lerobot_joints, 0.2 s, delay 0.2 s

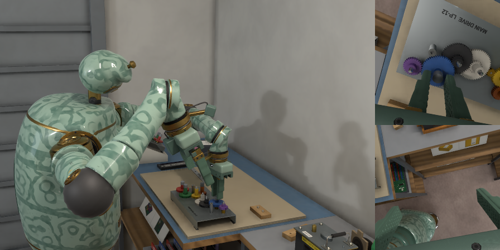R joints 112 75 -62 131 146 -122 81, 399 -293 316, 39 14 -91, 34 -94 0, 110. L joints 96 27 -89 103 122 -110 -38, 476 83 98, 0 0 -100, -50 86 0, 21. Torso joints 269. Base. Camera 363 -1293 680, 1 97 -24, 100 -1 0
{"right_j1.pos": 112.3, "right_j2.pos": 74.9, "right_j3.pos": -61.7, "right_j4.pos": 130.8, "right_j5.pos": 145.9, "right_j6.pos": -122.0, "right_j7.pos": 81.1, "right_grip.pos": 100, "left_j1.pos": 96.3, "left_j2.pos": 26.6, "left_j3.pos": -88.6, "left_j4.pos": 102.7, "left_j5.pos": 121.5, "left_j6.pos": -110.1, "left_j7.pos": -38.2, "left_grip.pos": 19, "t1.pos": 269.3, "forward.pos": 0.0, "left.pos": 0.0, "turn_left.pos": 0.0}

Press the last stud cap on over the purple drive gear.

{"right_j1.pos": 112.3, "right_j2.pos": 74.9, "right_j3.pos": -61.7, "right_j4.pos": 130.8, "right_j5.pos": 145.9, "right_j6.pos": -122.0, "right_j7.pos": 81.1, "right_grip.pos": 100, "left_j1.pos": 98.0, "left_j2.pos": 36.2, "left_j3.pos": -87.3, "left_j4.pos": 106.9, "left_j5.pos": 124.8, "left_j6.pos": -112.1, "left_j7.pos": -42.5, "left_grip.pos": 21, "t1.pos": 269.3, "forward.pos": 0.0, "left.pos": 0.0, "turn_left.pos": 0.0}
